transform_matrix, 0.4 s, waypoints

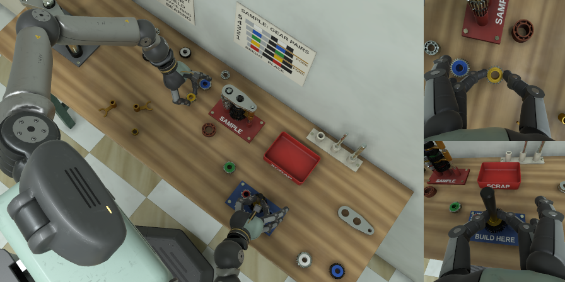R 449 -93 92, 77 29 -58, 34 -94 -1, 9, tips 0 -16 145, 23 78 145, 0 10 146, -23 78 145. L 527 317 48, 16 -44 -88, -94 -33 0, 25, tips 0 24 145, 23 -81 144, 0 -19 147, -23 -81 144. Base. Camera 154 -229 1448, 22 26 -94, 76 -65 0
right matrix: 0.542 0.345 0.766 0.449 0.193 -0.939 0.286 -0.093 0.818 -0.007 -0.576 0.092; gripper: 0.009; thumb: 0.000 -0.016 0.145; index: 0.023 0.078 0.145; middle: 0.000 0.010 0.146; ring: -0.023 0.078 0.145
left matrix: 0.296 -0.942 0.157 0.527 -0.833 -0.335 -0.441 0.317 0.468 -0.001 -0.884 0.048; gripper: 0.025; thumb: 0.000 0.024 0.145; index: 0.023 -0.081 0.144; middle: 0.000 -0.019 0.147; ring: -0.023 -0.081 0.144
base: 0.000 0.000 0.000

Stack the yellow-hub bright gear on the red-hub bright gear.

right matrix: 0.542 0.346 0.766 0.448 0.192 -0.938 0.288 -0.092 0.818 -0.009 -0.575 0.092; gripper: 0.012; thumb: 0.000 -0.017 0.145; index: 0.023 0.077 0.145; middle: 0.000 0.011 0.147; ring: -0.023 0.077 0.146
left matrix: 0.251 -0.959 0.134 0.523 -0.847 -0.285 -0.450 0.305 0.469 -0.001 -0.883 0.109; gripper: 0.011; thumb: 0.000 0.007 0.139; index: 0.023 -0.079 0.145; middle: 0.000 0.005 0.136; ring: -0.023 -0.079 0.145
